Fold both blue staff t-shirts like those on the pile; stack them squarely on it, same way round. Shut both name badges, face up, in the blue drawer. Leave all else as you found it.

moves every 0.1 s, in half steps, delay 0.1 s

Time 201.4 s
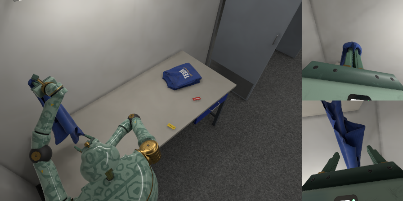C550 R379783403418525551447500415085e466772434 L344678434420525554556500583005e373703345

hold
L500498497
hold
hold
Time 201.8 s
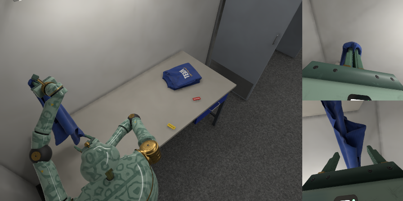C550 R379783404418525551447500415085e466772434 L344678434420525554556500583005e373703345

hold
hold
hold
hold
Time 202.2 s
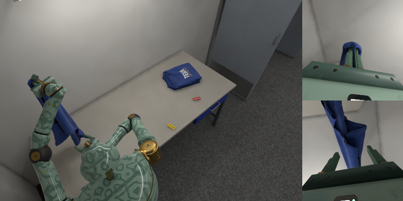C550 R379783404418525551447500415085e466772434 L344678434420525554556500583005e373703345

hold
hold
hold
hold
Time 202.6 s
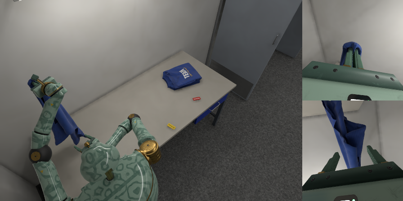C550 R379783404418525551447500415085e466772434 L344678434420525554556500583005e373703345

hold
hold
hold
hold
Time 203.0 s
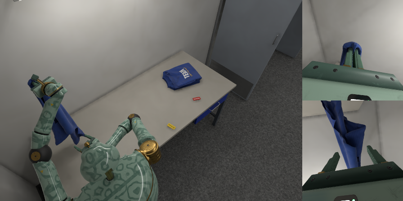C550 R379783404418525551447500415085e466772434 L344678434420525554556500583005e373703345

hold
hold
hold
hold
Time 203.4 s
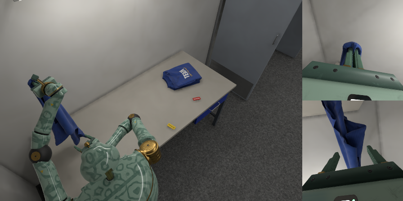C550 R379783404418525551447500415085e466772434 L344678434420525554556500583005e373703345

hold
R482490510501506501500
R461482520501512501503
R454480525501514501500
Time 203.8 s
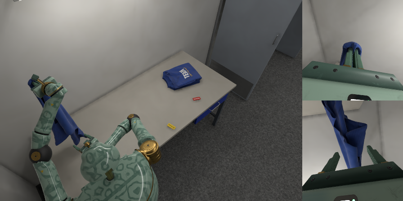C550 R375781406420524555443500418087e463772433 L344678434420525554556500583005e373703345

R457484525501514501500
R459486527501514501500
R461490529501512501500
R462496530501510501500
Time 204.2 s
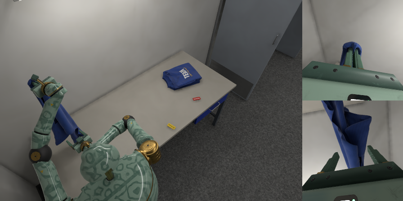C550 R366779412426523563435500424088e456771430 L344678434420525554556500583005e373703345

R464500532501506501497
R464500532501504501500
R465502533501504501500e486478497
R467506532500504500500e486480497
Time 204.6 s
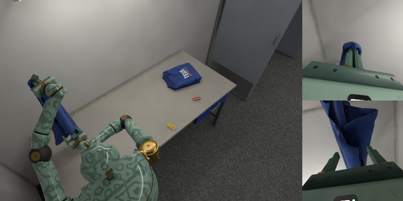C550 R358779420429522567432501427085e453767429 L344678434420525554556500583005e372703345

R469504532501504501500e487484496
R482504519
hold
hold
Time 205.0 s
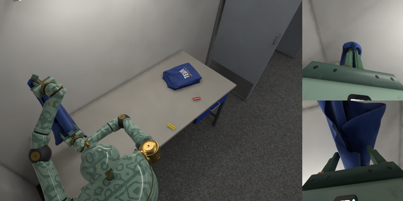C550 R353780424430521568430501428085e451765428 L344678434420525554556500583005e372703345

hold
hold
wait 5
R500498500500500500481
hold
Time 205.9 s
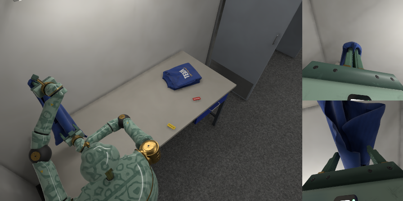C550 R353780424430521568430501428085e451765428 L344678434420525554556500583005e372703345

hold
hold
R500500500500500500482
hold
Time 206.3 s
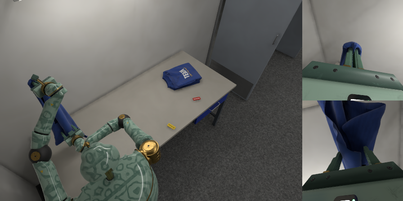C550 R353780424430521568430501428052e451765428 L344678434420525554556500583005e372703345

hold
hold
R501498499500500500490
R500498500500500500490
